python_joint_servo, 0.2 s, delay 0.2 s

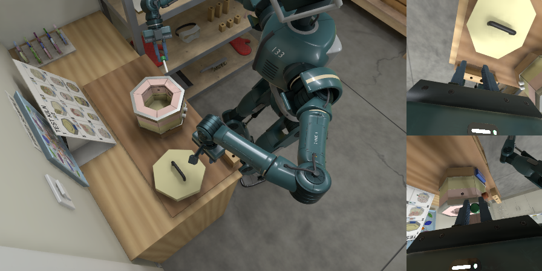R joints 82 55 -80 90 -59 75 -65, 490 -190 1010, -5 64 -77, -100 -9 -1, 21. L joints 112 63 -111 117 -82 85 -99, 401 278 991, 0 0 -100, 51 -86 0, 36. Torso joints 399. Base. Camera 509 635 1872, -11 -44 -89, -98 21 2
right.servo_j([1.439, 0.967, -1.399, 1.568, -1.030, 1.306, -1.140])
right.gripper.move(0.021)
left.servo_j([1.953, 1.105, -1.941, 2.033, -1.431, 1.475, -1.721])
left.gripper.move(0.036)
torso.move(0.399)
base.move(0.000, 0.000, 0.000)

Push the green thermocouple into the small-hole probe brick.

right.servo_j([1.283, 1.076, -1.392, 1.525, -0.903, 1.072, -1.233])
right.gripper.move(0.011)
left.servo_j([1.951, 1.105, -1.943, 2.033, -1.433, 1.473, -1.721])
torso.move(0.400)
